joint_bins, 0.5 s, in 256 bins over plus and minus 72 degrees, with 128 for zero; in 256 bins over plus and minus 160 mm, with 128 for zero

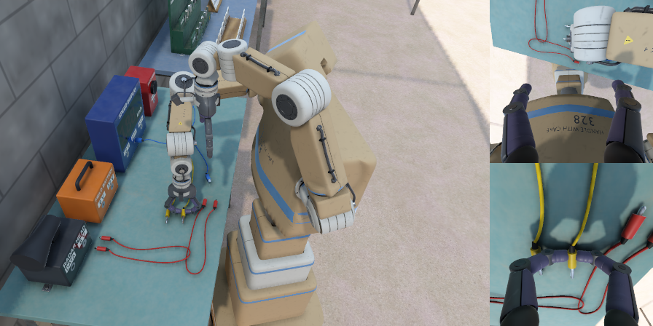R joints 92 1 -108 90 -66 0 10, 359 -39 0, 2 10 -99, -98 19 0, 7, tips 0 -11 127, 0 12 128. L joints 165 -16 -122 79 -29 78 -59, 282 -29 368, 0 0 -100, 0 -100 0, 126, tips 0 75 146, 0 -74 147. Torso joints 478. Base. Camera 393 730 1037, -21 -67 -71, -97 21 8

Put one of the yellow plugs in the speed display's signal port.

136 130 135 134 121 134 132 0 128 128 128 128 127 128 128 128 128 128 128 128 128 255 128 128 128 128 128 128 128 128 128 128
